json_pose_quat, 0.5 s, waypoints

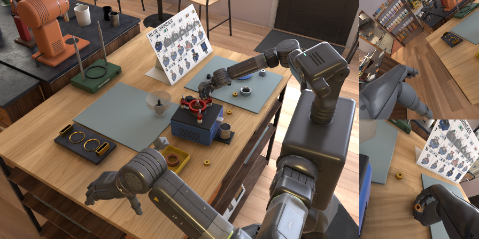R 537 -417 14, 0 0 -100, 83 -56 0, 14, tips 15 33 124, 24 62 125, 5 62 125, -10 43 56, -22 42 51. L 398 487 409, 0 0 -100, -100 0 0, 96, tips 15 12 123, 21 -106 124, 4 -106 125, -13 -107 122, -28 -104 102. Base. Camera 27 858 1142, 34 -65 -68, -90 -44 -2
{"right": {"position": [0.537, -0.417, 0.014], "rotation": [0.002, 0.883, 0.469, 0.000], "gripper": 0.014, "thumb": [0.015, 0.033, 0.124], "index": [0.024, 0.062, 0.125], "middle": [0.005, 0.062, 0.125], "ring": [-0.010, 0.043, 0.056], "little": [-0.022, 0.042, 0.051]}, "left": {"position": [0.398, 0.487, 0.409], "rotation": [0.001, -0.707, 0.707, 0.000], "gripper": 0.096, "thumb": [0.015, 0.012, 0.123], "index": [0.021, -0.106, 0.124], "middle": [0.004, -0.106, 0.125], "ring": [-0.013, -0.107, 0.122], "little": [-0.028, -0.104, 0.102]}, "base": [0.000, 0.000, 0.000]}

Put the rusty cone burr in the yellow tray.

{"right": {"position": [0.532, -0.396, 0.071], "rotation": [0.002, 0.867, 0.498, 0.001], "gripper": 0.029, "thumb": [0.015, 0.024, 0.125], "index": [0.024, 0.069, 0.125], "middle": [0.007, 0.069, 0.126], "ring": [-0.010, 0.040, 0.062], "little": [-0.022, 0.041, 0.055]}, "left": {"position": [0.398, 0.486, 0.409]}}
